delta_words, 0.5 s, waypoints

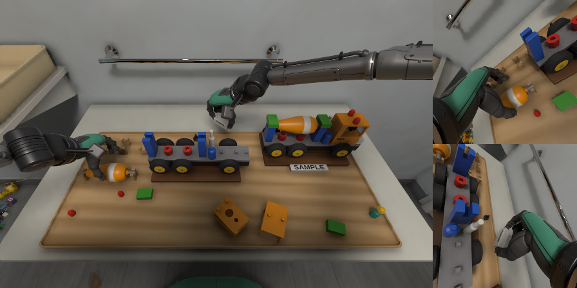R 17 428 455, 7 99 12, -81 -1 59, 31, tips 16 15 124, 13 77 125, 7 45 63, -10 42 56, -22 42 51. L -314 465 316, 0 100 0, -2 0 -100, 74, tips 15 -2 125, 24 -91 125, 6 -92 126, -10 -41 66, -22 -39 60. Base. Head 0 43. Camera 1292, 0 77 64, 100 0 0

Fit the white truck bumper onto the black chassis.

R right 47 up 12 near 53 cw 35 close 16t501533491i506469492m500500501r500501500l501500500 L right 0 open 1t500500500m500500500r500500499l500500500 B500500500 E500500
